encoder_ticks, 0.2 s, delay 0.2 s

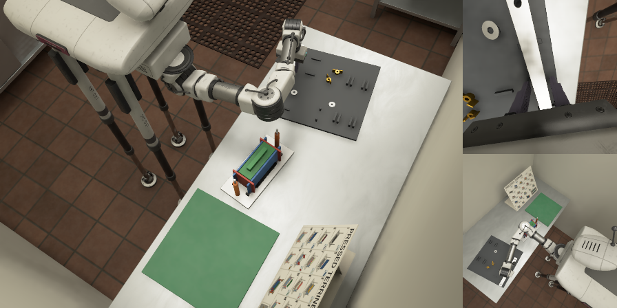R joints 4 102 -93 117 99 -82 12, 498 354 33, 1 0 -100, -99 -16 -1, 37. Torso joints 628. Base. Camera 964 -615 1416, -30 33 -89, 85 53 -9
2097,3210,988,3375,3177,1115,2188,37,628,0,0,2048

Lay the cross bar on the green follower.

2099,3207,986,3376,3172,1117,2188,0,628,0,0,2048
